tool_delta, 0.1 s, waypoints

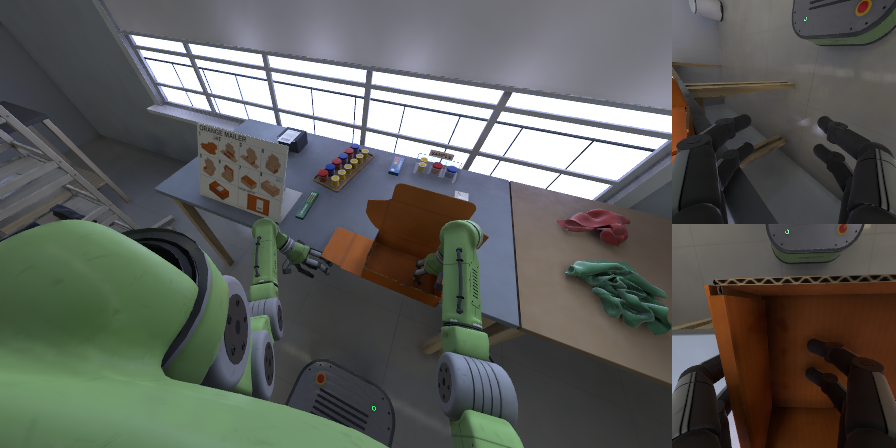R 313 697 308, 4 100 -2, -91 4 41, 56, tips 18 -38 146, 18 33 145, -18 33 145, -18 -38 146. L -61 779 392, 68 70 -21, -67 71 20, 74, tips 18 45 147, 18 -45 147, -18 -44 147, -18 44 147. Base. Camera 1495, 0 79 62, 100 0 0

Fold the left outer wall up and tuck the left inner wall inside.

R501500506500499500508t500499500i500508502m500509502r500500500 L499471475500496496499t500500500i500500500m500500500r500499500 B500500500
